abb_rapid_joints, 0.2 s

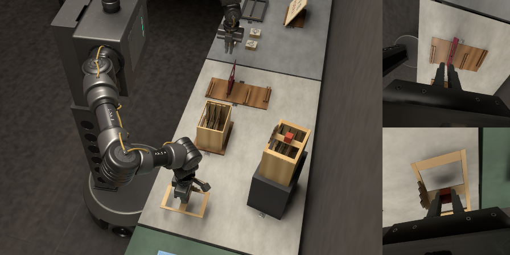R joints 92 68 -115 114 -67 -9 -39, 396 -456 85, 1 0 -100, -12 -99 0, 23. L joints 115 33 -121 117 -66 11 73, 477 249 223, 0 0 -100, 99 -12 0, 9. Torso joints 785. Camera 543 -1246 1428, -10 64 -76, 99 16 0
T_ROB_R: MoveAbsJ [91.7,68.2,-115.4,113.9,-67.4,-9.0,-39.3], vmax, fine, tool0;
T_ROB_R: g_MoveTo 22.7;
T_ROB_L: MoveAbsJ [114.7,33.4,-121.2,116.5,-66.0,10.9,72.7], vmax, fine, tool0;
T_ROB_L: g_MoveTo 9.4;
Set_torso [785.4];

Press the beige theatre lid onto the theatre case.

T_ROB_R: MoveAbsJ [96.7,63.0,-116.0,119.4,-70.9,-7.0,-39.6], vmax, fine, tool0;
T_ROB_R: g_MoveTo 0.0;
T_ROB_L: MoveAbsJ [114.7,33.5,-121.2,116.5,-66.0,10.8,72.6], vmax, fine, tool0;
T_ROB_L: g_MoveTo 9.7;
